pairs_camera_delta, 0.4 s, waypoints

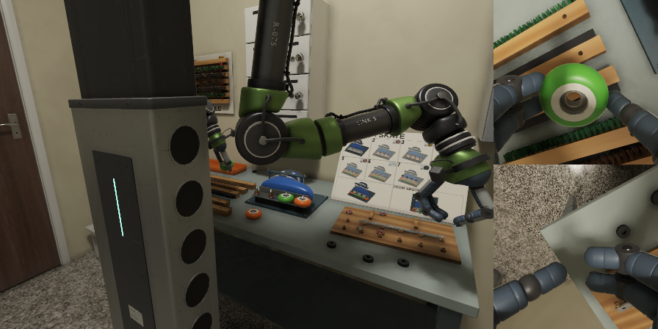R 407 117 539, 2 96 26, -53 -21 82, 14, tips 0 -16 130, 12 15 131, -12 15 131. L -84 -2 1100, 25 75 61, 43 48 -77, 50, tips 0 33 145, 12 -34 147, -12 -34 146. Base. Camera 426, -3 -97 -26

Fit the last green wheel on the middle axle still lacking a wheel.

R: position x=+0 y=+0 z=+0 grip=-1 thumb thumb_x=+0 thumb_y=+0 thumb_z=+0 index index_x=+0 index_y=-1 index_z=+0 middle middle_x=+0 middle_y=+0 middle_z=+0 | L: position x=+88 y=+15 z=-60 rotation rx=-25.4 ry=-34.3 rz=-7.9 grip=-14 thumb thumb_x=+0 thumb_y=-31 thumb_z=-11 index index_x=+0 index_y=+27 index_z=-8 middle middle_x=+0 middle_y=+27 middle_z=-8 | base forward=+0 left=+0 turn_left=+0.0
